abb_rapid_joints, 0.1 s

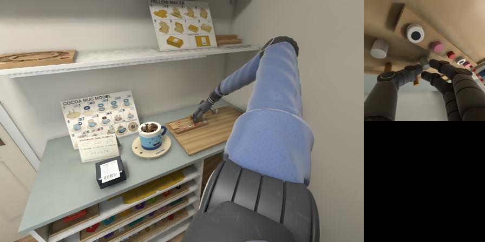R joints -3 108 -50 72 0 46 15, 533 -1022 41, 52 24 -82, -7 97 24, 3, tips 0 -15 175, 15 19 178, -15 3 174. Torso joints 726. Base. Head -60 32. Camera 98 -89 664, 43 -73 -53, -86 -51 0
MoveAbsJ [-3.0,107.8,-50.3,71.9,0.1,45.9,15.5], vmax, fine, tool0;
g_MoveTo 3.3;
Set_thumb [0.0,-14.8,175.3];
Set_index [15.2,19.0,178.3];
Set_middle [-15.2,3.0,174.5];
Set_torso [725.9];
Set_base [0.0,0.0,0.0];
Set_head [-59.6,31.7];

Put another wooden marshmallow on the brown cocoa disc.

MoveAbsJ [-1.8,109.1,-51.0,72.6,0.0,46.4,16.0], vmax, fine, tool0;
g_MoveTo 0.0;
Set_thumb [0.0,-7.4,172.2];
Set_index [15.2,7.0,174.3];
Set_middle [-15.2,2.9,174.5];
